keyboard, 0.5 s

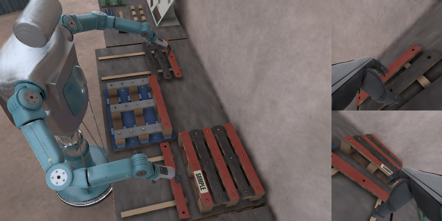R 50 1098 489, 0 100 0, 99 0 14, 82, tips 15 -2 125, 21 95 126, 4 95 126. L 30 1162 1406, 0 100 -1, -97 0 -25, 69, tips 15 -5 125, 21 -88 126, 4 -88 126. Base. Camera 1245, 4 78 63, 100 -5 0

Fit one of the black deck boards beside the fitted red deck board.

L> d1 f20 w27
